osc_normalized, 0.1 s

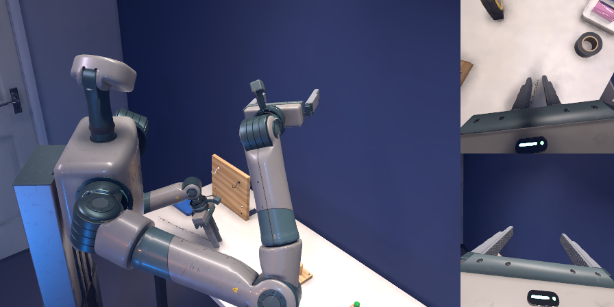R 534 0 780, 38 92 -7, 91 -36 21, 128. L 355 342 19, 36 -10 -93, -28 -96 0, 28. Camera 333 -1094 1237, 4 87 -49, 100 -4 1

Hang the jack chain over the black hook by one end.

[0.000, 0.000, 0.000, 0.000, 0.000, 0.000, -1.00, 0.001, -0.003, 0.000, 0.000, 0.000, 0.000, 1.00]
